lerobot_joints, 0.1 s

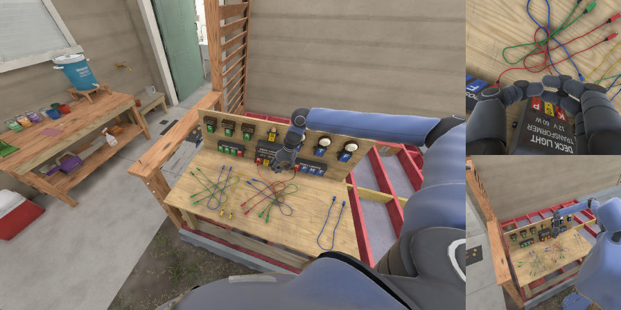R joints 75 64 -91 112 -77 -13 53, 641 -422 185, 4 2 -100, 11 99 2, 0, tips 0 -11 158, 15 7 159, -15 7 159. Torso joints 917. Camera 135 -27 914, 68 -15 -72, -21 -98 0
{"j1.pos": 75.0, "j2.pos": 64.4, "j3.pos": -90.6, "j4.pos": 112.4, "j5.pos": -77.2, "j6.pos": -12.7, "j7.pos": 52.9, "grip.pos": 0, "thumb_x.pos": 0.0, "thumb_y.pos": -11.1, "thumb_z.pos": 157.5, "index_x.pos": 15.2, "index_y.pos": 6.8, "index_z.pos": 159.2, "middle_x.pos": -15.2, "middle_y.pos": 6.8, "middle_z.pos": 159.3, "t1.pos": 916.6}

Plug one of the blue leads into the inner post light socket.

{"j1.pos": 78.8, "j2.pos": 62.6, "j3.pos": -95.6, "j4.pos": 113.8, "j5.pos": -76.3, "j6.pos": -12.7, "j7.pos": 54.4, "grip.pos": 13, "thumb_x.pos": 0.0, "thumb_y.pos": -23.4, "thumb_z.pos": 158.6, "index_x.pos": 15.2, "index_y.pos": 21.7, "index_z.pos": 160.2, "middle_x.pos": -15.2, "middle_y.pos": 21.6, "middle_z.pos": 160.3, "t1.pos": 916.5}
